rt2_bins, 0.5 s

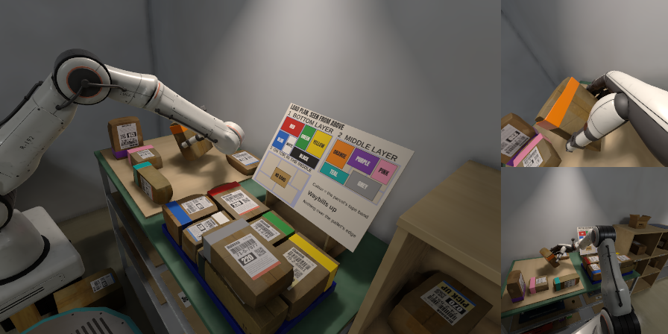R 720 64 147, -17 83 -53, 97 23 4, 132, tips 21 -9 177, 30 147 177, 5 144 178, -18 144 172, -40 143 148. Base. Camera 67 -735 625, 68 53 -51, 65 -76 8

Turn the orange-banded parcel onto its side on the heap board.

0 138 146 136 178 142 77 34 130 127 128 128 128 128 128 128 128 128 128 128 128 128 128 128 128 128
